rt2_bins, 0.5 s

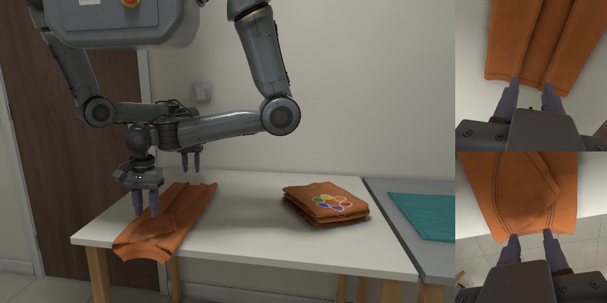R -14 -1 96, 0 0 -100, 0 -100 0, 36. L 361 -4 93, 1 -1 -100, -11 99 -1, 36. Base. Camera -704 -383 467, 94 20 -26, 21 -98 -2

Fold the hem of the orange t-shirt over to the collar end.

0 128 128 128 128 128 128 157 142 125 124 122 127 204 157 128 128 128
